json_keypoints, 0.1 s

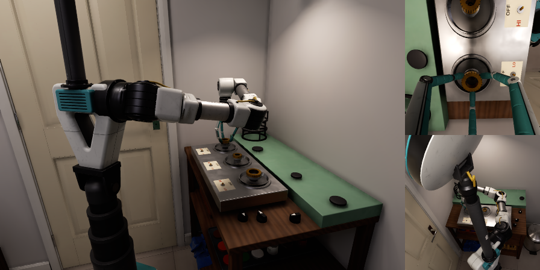R 590 -322 913, 0 0 -100, -2 100 0, 46, tips 0 -30 199, 24 14 199, -26 15 199. Base. Camera -545 -603 1335, 89 32 -32, 33 -94 -3
{"arm": {"points": [589.6, -322.4, 1033.0, 590.3, -355.3, 913.0, 588.8, -289.0, 913.1], "thumb": [0.0, -30.4, 198.5], "index": [24.1, 13.8, 199.2], "middle": [-26.4, 15.2, 199.1]}, "base": [0.0, 0.0, 0.000]}

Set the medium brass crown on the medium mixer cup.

{"arm": {"points": [588.3, -322.7, 1031.6, 588.8, -348.1, 911.6, 587.6, -296.7, 911.7], "thumb": [0.0, -20.3, 196.2], "index": [10.1, 5.4, 195.3], "middle": [-12.2, 6.5, 195.1]}, "base": [0.1, -0.2, 0.000]}
